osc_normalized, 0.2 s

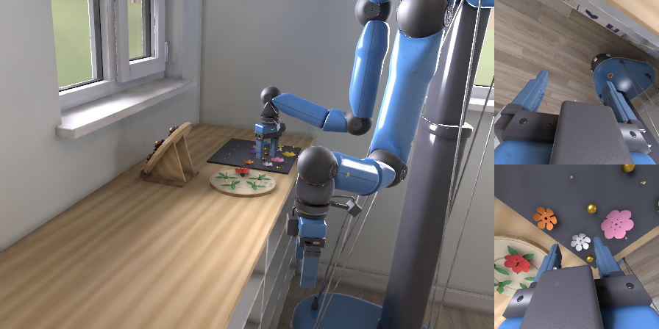R 375 -323 54, 0 1 -100, -79 -62 -1, 57. L 329 487 92, 0 0 -100, 0 -100 0, 94. Base. Camera 478 1282 603, -2 -94 -35, -100 0 6

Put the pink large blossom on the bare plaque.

[-0.167, -0.197, 0.001, 0.002, 0.003, 0.295, -0.20, 0.000, 0.000, 0.000, 0.000, 0.000, 0.000, -1.00, 0.000, 0.000, 0.000]
